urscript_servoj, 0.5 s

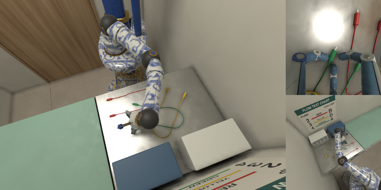R joints -49 94 -107 60 80 112 173, 568 137 3, -23 -32 -92, -97 18 18, 28, tips 0 -22 131, 20 11 133, -18 11 130. Torso joints 505. Base. Camera 761 218 731, -43 -4 -90, 0 100 -4
servoj([-0.8596, 1.6423, -1.8647, 1.0513, 1.3944, 1.9485, 3.0206])
rq_move(205)
set_thumb([0.000, -0.022, 0.131])
set_index([0.020, 0.011, 0.133])
set_middle([-0.018, 0.011, 0.130])
set_torso([0.505])
set_base([0.000, 0.000, 0.0000])

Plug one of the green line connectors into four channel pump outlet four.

servoj([-0.8610, 1.6472, -1.8615, 1.0519, 1.3928, 1.9480, 3.0182])
rq_move(222)
set_thumb([0.000, -0.017, 0.133])
set_index([0.014, 0.007, 0.133])
set_middle([-0.015, 0.009, 0.133])
set_base([0.000, 0.000, 0.0001])
